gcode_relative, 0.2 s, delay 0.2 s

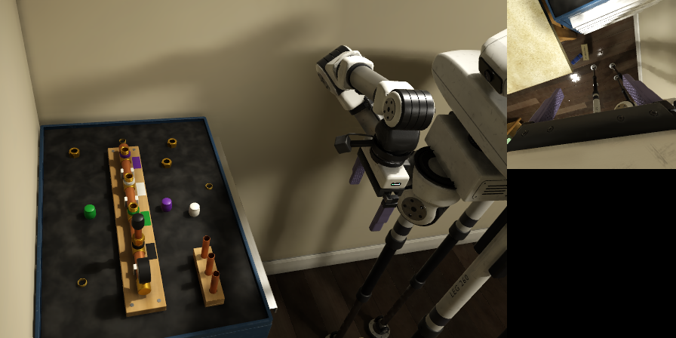R 470 103 263, 0 0 -100, 0 -100 0, 110. Base. Camera 903 674 923, -23 -69 -69, -97 18 15

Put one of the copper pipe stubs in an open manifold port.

M100 (base) 25.0 -28.0 2.3
